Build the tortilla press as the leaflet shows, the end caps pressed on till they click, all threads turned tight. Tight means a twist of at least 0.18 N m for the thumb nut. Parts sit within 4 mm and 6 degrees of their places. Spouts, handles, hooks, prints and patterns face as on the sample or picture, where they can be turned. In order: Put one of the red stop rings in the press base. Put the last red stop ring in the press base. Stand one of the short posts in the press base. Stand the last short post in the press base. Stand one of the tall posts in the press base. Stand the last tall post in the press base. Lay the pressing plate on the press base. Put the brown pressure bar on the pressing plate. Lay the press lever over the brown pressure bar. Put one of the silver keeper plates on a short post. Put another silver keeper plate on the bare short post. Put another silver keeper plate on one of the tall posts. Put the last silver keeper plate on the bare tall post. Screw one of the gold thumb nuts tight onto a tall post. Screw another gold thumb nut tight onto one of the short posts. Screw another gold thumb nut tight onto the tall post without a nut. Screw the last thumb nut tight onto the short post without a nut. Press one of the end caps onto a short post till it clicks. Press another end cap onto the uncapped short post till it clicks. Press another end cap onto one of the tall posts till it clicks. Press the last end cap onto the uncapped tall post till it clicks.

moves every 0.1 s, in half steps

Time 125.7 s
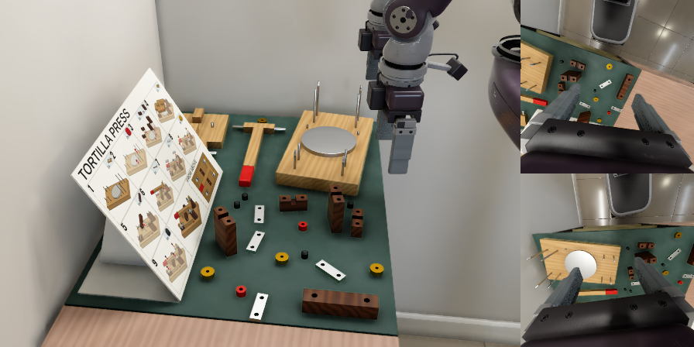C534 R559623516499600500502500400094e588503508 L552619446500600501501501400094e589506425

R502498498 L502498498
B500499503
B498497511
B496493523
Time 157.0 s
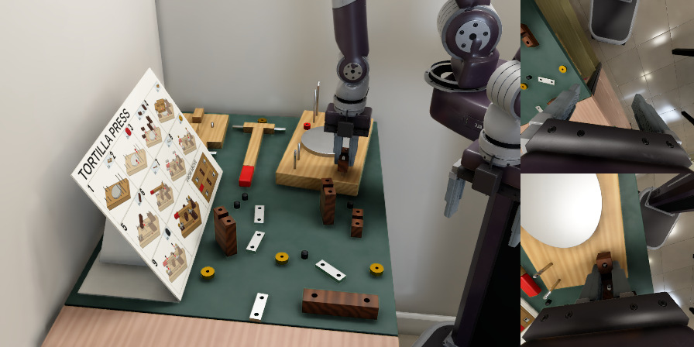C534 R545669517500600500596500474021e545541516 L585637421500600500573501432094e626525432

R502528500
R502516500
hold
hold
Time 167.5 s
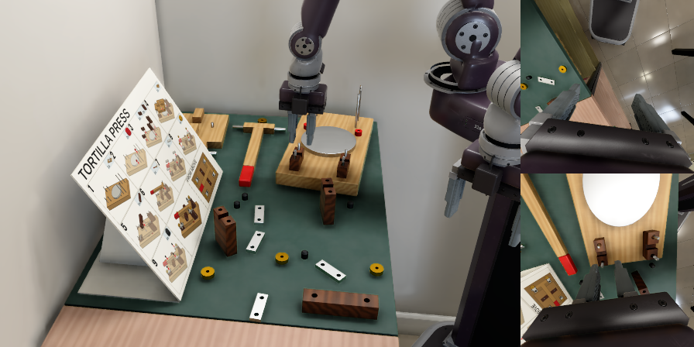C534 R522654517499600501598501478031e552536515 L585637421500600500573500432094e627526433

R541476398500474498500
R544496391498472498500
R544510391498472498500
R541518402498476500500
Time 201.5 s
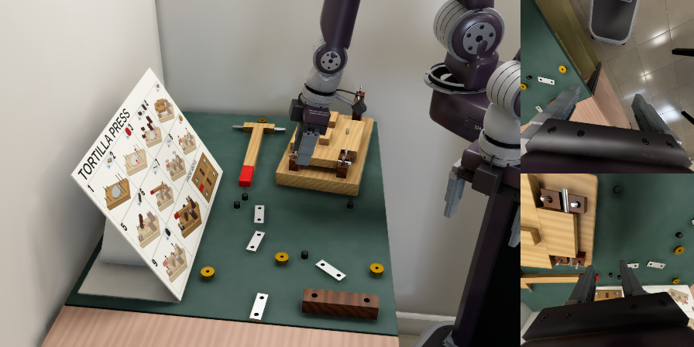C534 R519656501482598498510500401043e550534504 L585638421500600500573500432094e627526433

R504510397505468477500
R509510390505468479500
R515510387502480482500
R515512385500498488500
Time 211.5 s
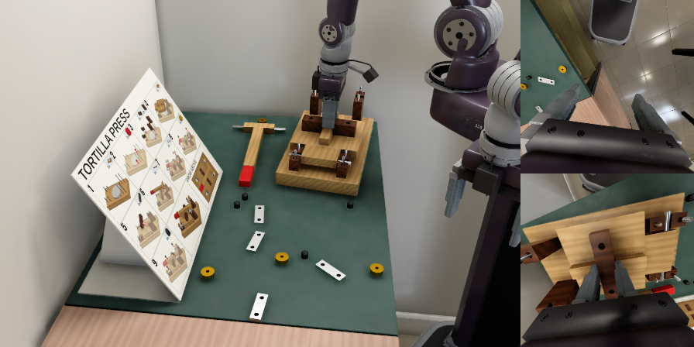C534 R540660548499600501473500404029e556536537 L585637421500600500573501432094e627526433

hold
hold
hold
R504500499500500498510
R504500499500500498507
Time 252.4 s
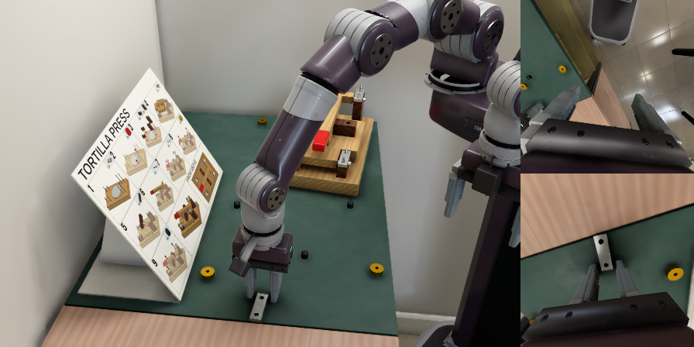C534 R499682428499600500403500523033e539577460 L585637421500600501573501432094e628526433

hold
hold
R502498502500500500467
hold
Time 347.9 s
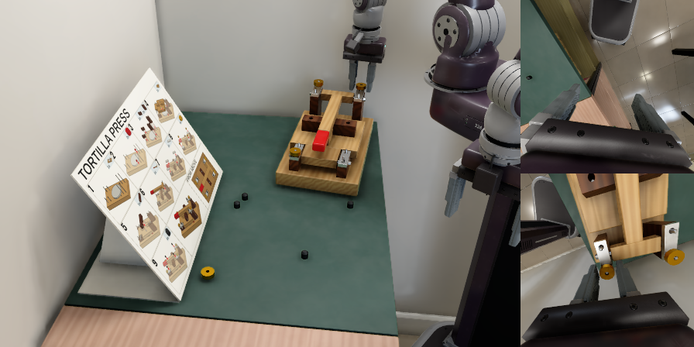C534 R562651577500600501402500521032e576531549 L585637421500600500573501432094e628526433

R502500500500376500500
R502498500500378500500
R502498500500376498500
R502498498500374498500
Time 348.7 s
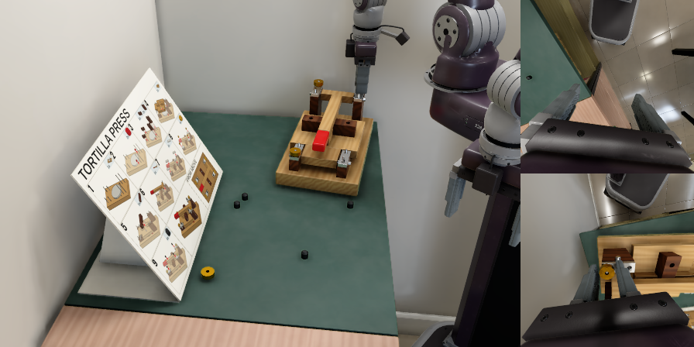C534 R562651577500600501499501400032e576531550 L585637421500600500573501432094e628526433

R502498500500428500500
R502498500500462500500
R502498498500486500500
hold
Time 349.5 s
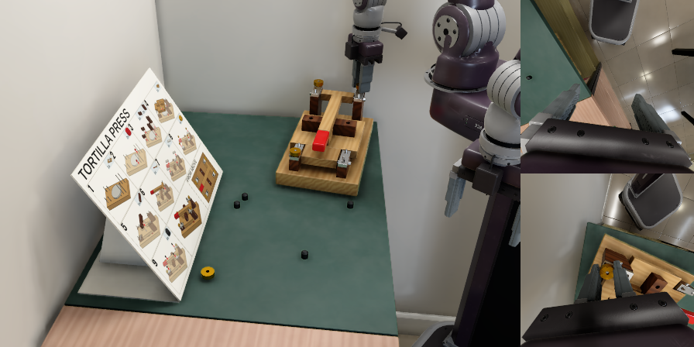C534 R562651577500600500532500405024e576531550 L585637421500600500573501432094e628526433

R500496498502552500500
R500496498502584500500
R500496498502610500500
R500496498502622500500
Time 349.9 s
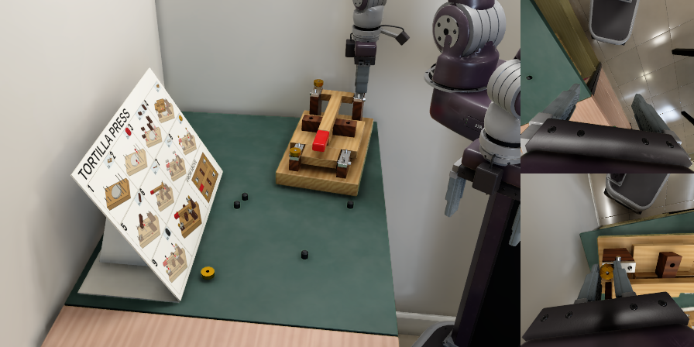C534 R562651577500600500478500403024e576531550 L585637422500600500573501432094e628526433

R502496498502624500500
R502496498502624500500
R500496498502626500500
R500496498502626500500
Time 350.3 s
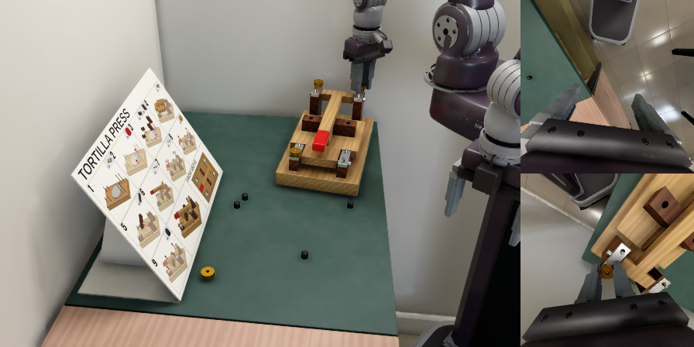C534 R562651577500600500410500456024e576531550 L585637422500600500573501432094e628526433

R500496498502624500500
R500496498502624500500
R500496498502624500500
R500496498500624500500
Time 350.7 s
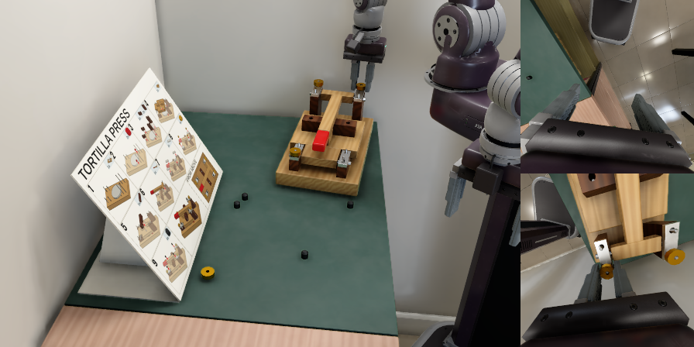C534 R562651577500600501409499542024e576531549 L585637422500600500573501432094e628526433

R500496498500626500500
R500496498500624500500
R500496498500624500500
R500496498500624500500
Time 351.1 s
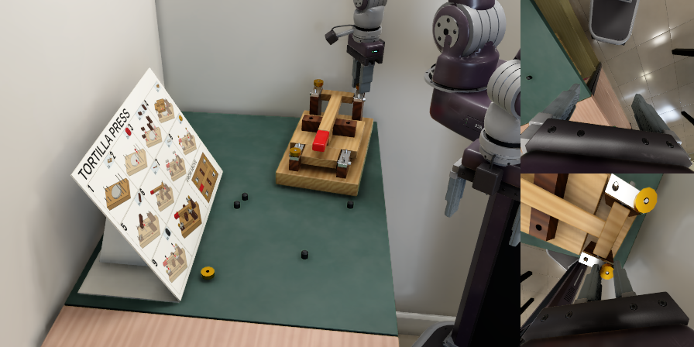C534 R562651577500600501476499597024e576531549 L585637421500600500573501432094e628526433

R500496498500622500500
R500496498500602500500
R500496498500574500510
R500496498500540500508
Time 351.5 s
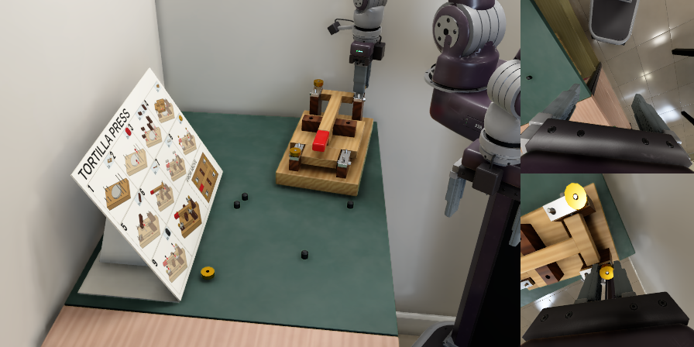C534 R562651577500600501546499589030e576531549 L585637421500600500573501432094e628526433

hold
hold
R502498500500494500500
R504498499500474500500
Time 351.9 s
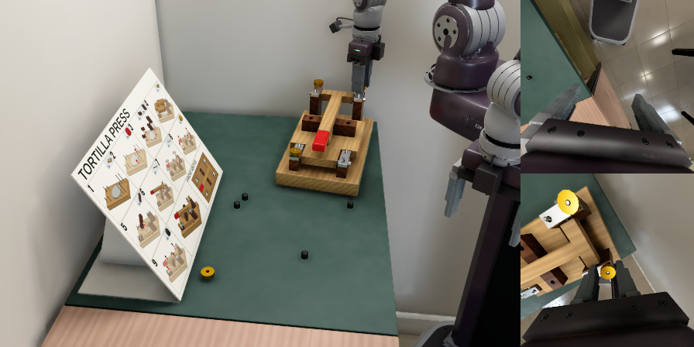C534 R562651577500600501551499586032e576531549 L585637421500600500573501432094e628526433

R502500498500448500500
R502500498500416500500
R502498498500392500500
R502498500500380500500
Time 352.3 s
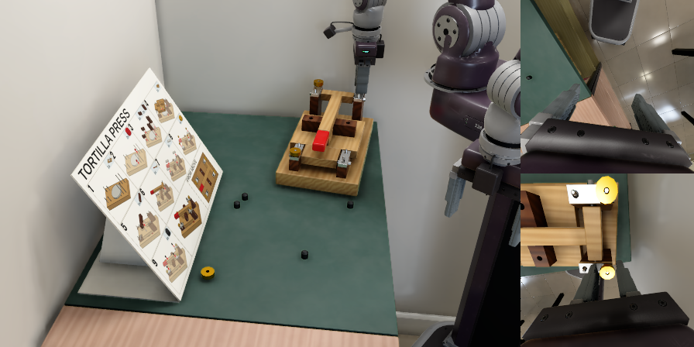C534 R562651577500600501499499600032e576531549 L585637421500600500573501432094e628526433

R502498500500374500500
R502498498500376500500
R502498498500376500500
R502498498500374500500
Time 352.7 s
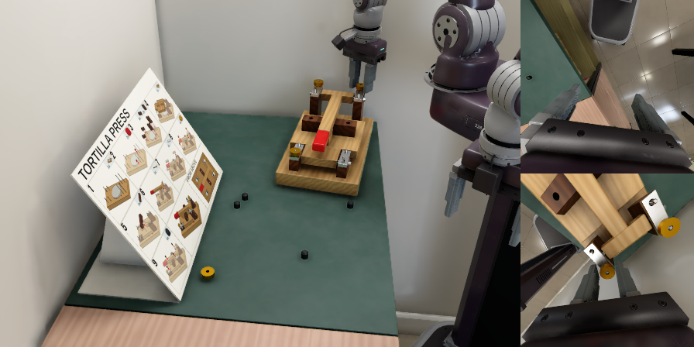C534 R562651577500600501421499561032e576531549 L585637421500600500573501432094e628526433

R502498500500376500500
R502498500500376500500
R502498498500376498500
R500498498500376498500
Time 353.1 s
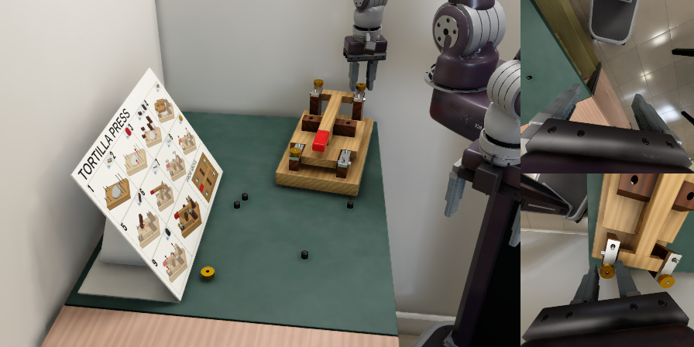C534 R563651577500600501403500476032e576531549 L585637421500600500573501432094e628526433

R500498498498378500500
R502498500498376500500
R502498500500376500500
R502498500500376500500
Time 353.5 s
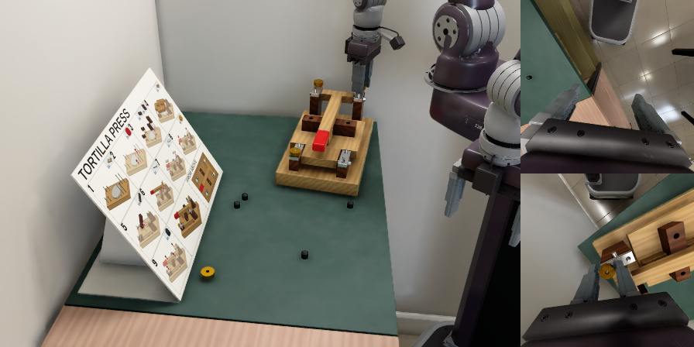C534 R562651577500600501457500410032e576531550 L585637421500600500573501432094e628526433

R502498498500380500500
R502498498500400500500
R502498498500426500500
R502498500500460500500
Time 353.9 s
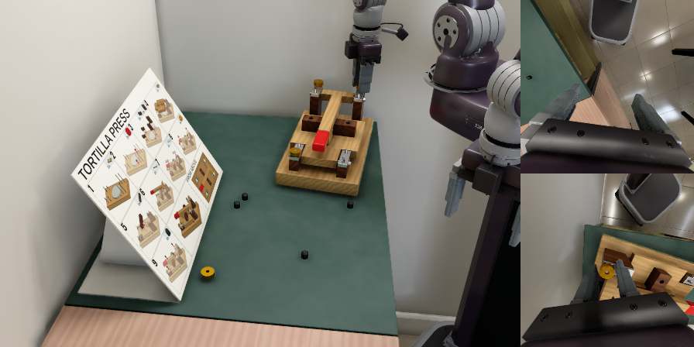C534 R562651577500600500527500404032e576531549 L585637421500600500573501432094e628526433

hold
hold
hold
R500500498500500500468
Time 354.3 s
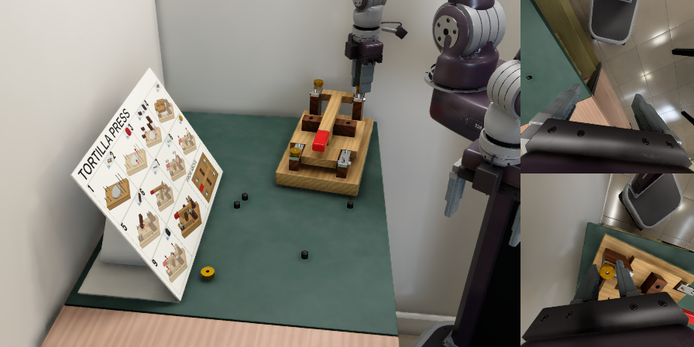C534 R562651577500600500533500406032e576531550 L585637421500600500573501432094e628526433

hold
hold
hold
R500498498502514500500
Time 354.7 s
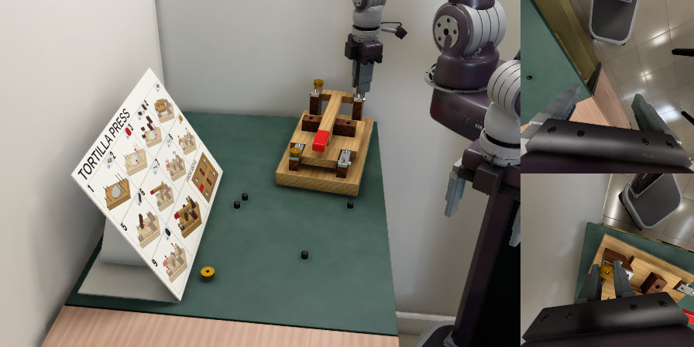C534 R562651577500600500532500405024e576531550 L585637421500600500573501432094e628526433

R502498498502538500500
R502498498500568502500
R502498498500598502500
R502498498502616500500
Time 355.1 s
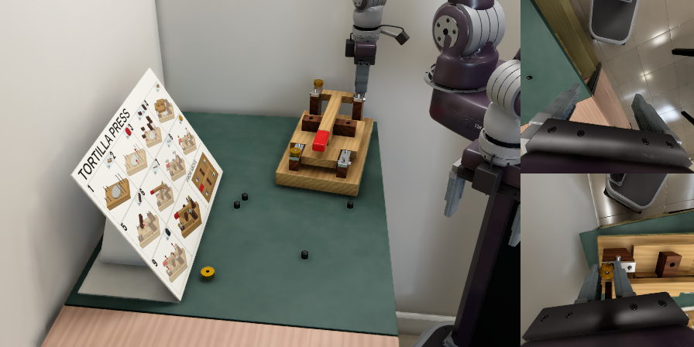C534 R562651577500600500478500403024e576531550 L585637421500600500573501432094e628526433

R502498498502624500500
R502498498502624500500
R500498498502624500500
R500498498502624500500
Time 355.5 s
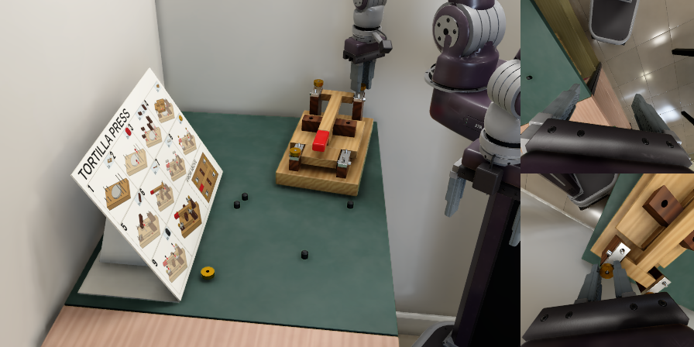C534 R562651577500600500410500456024e576531550 L585637422500600500573501432094e628526433

R500498498502624500500
R500498498502624500500
R500498498502624500500
R500498498500624500500
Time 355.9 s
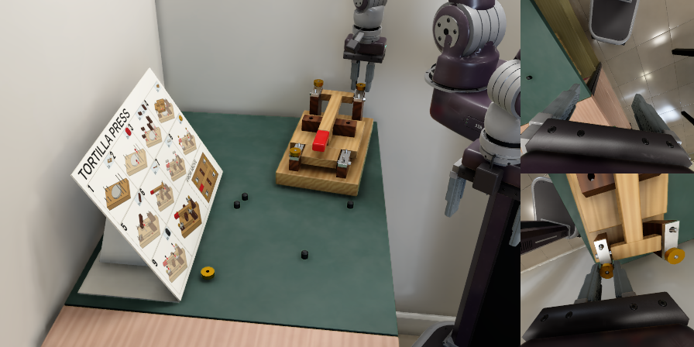C534 R563651577500600501410499543024e576531549 L585637421500600500573501432094e628526433

R500498498500624500500
R500498498500624500500
R500498498500626500500
R500498498500624500500
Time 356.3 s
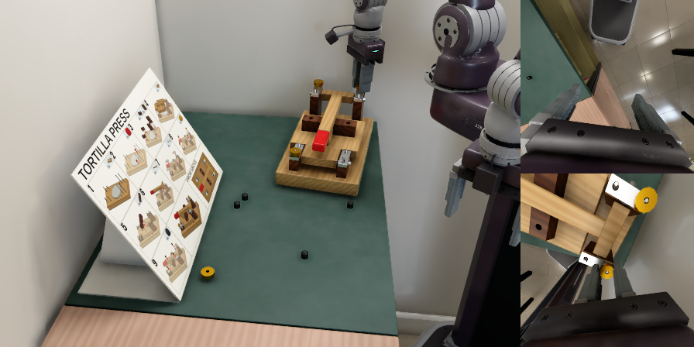C534 R563651577500600501476499597024e576531549 L585637421500600500573501432094e628526433

R500498498500626500500
R500498498500610500500
R500498498500586500500
R500498498500556500510
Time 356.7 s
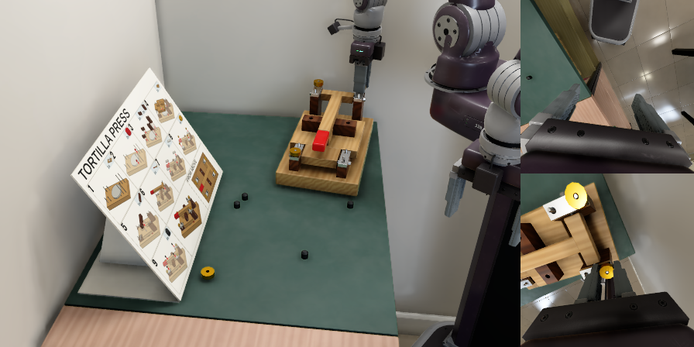C534 R563651577500600501546499589024e576531549 L585637421500600500573501432094e628526433

R500498498500526500508
hold
R500498498500500500500
R502498500500486500500
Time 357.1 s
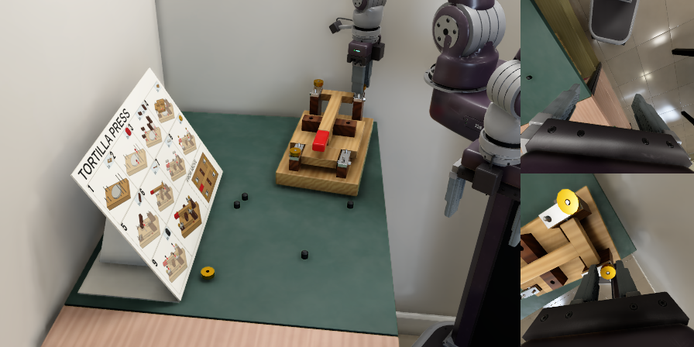C534 R562651577500600501551500586032e576531549 L585637421500600500573501432094e628526433

R502498500500464500500
R502498500500432500500
R502498498500402500500
R502500498500382500500
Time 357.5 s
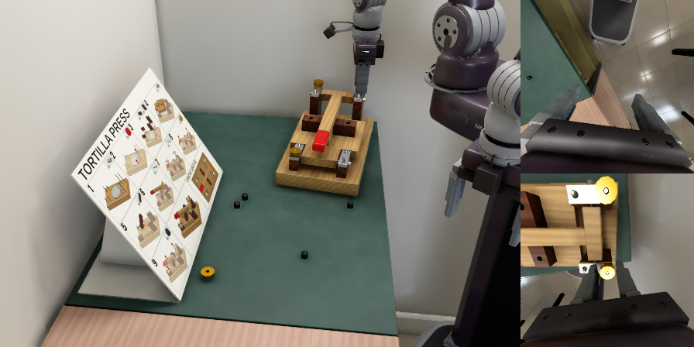C534 R562651577500600501510499600032e576531549 L585637421500600500573501432094e628526433

R502498498500374500500
R502498498500376500500
R502498500500378500500
R502498500498376500500
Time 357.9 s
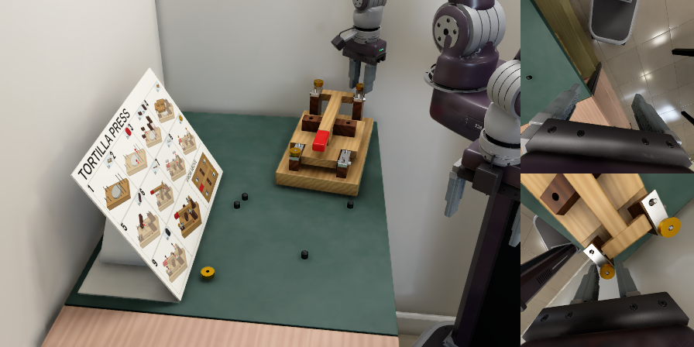C534 R562651577500600501421499562032e576531549 L585637421500600500573501432094e628526433

R502498500498374500500
R500498498500376500500
R500500498500376500500
R502498498500374500500
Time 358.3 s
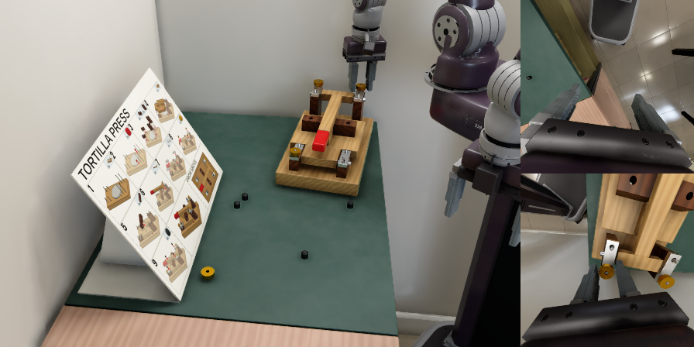C534 R562651577500600501403500477032e576531549 L585637421500600500573501432094e628526433

R502498500500376500500
R502498500500376500500
R502498498500376500500
R502498498500376500500
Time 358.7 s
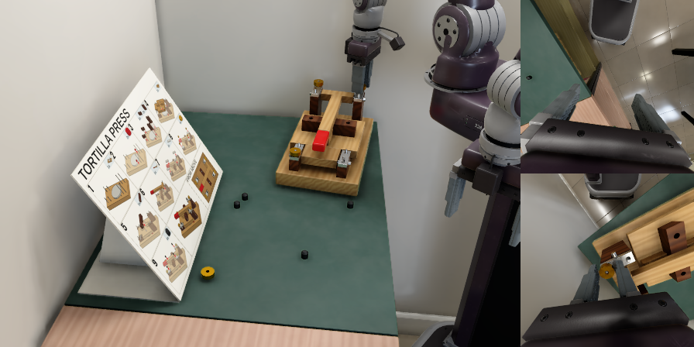C534 R562651577500600501457501410032e576531550 L585637421500600500573501432094e628526433

R502498498500376500500
R502498500500390500500
R502498500500412500500
R502498500500444500500
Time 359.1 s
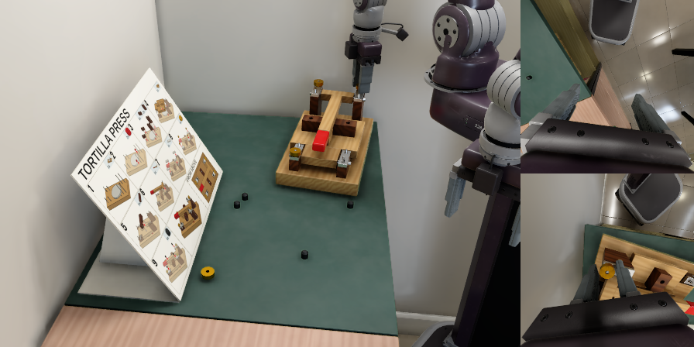C534 R562651577500600501527501404032e576531550 L585637421500600500573501432094e628526433

R502500498500474500500
hold
hold
hold
R500496500500500500468
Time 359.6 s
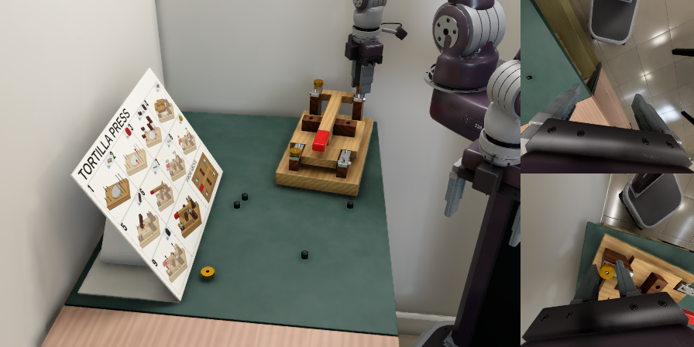C534 R562651577500600501533501406032e576531550 L585637421500600500573501432094e628526433

R500496500500504500500
R502496498500526500500
R502496498500552500500
R502496498500584500500
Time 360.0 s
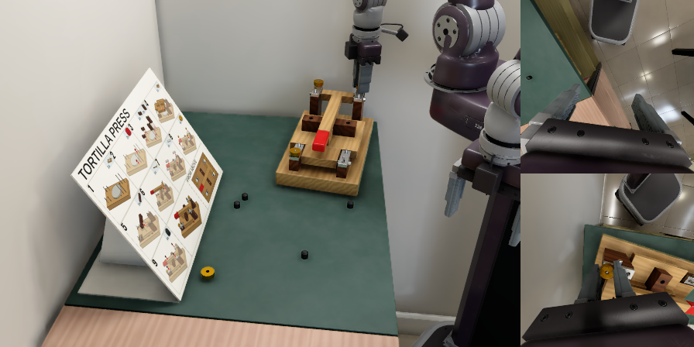C534 R562651577500600501515501401024e576531550 L585637422500600500573501432094e628526433

R502496498502610500500
R502496498502620500500
R502496498500624500500
R502496498500624500500
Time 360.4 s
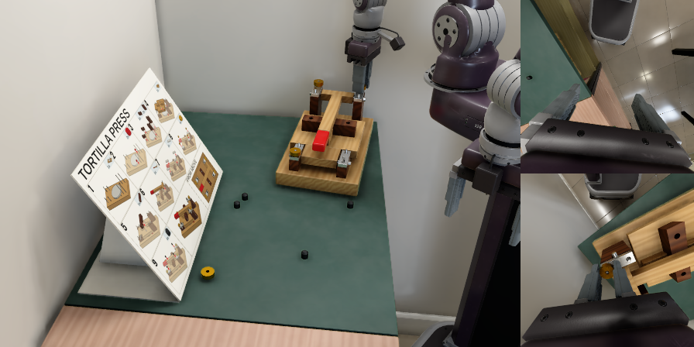C534 R562651577500600501438500421024e576531550 L585637422500600500573501432094e628526433

R502496498500626500500
R500496498500624500500
R500496498500624500500
R500496498500626500500
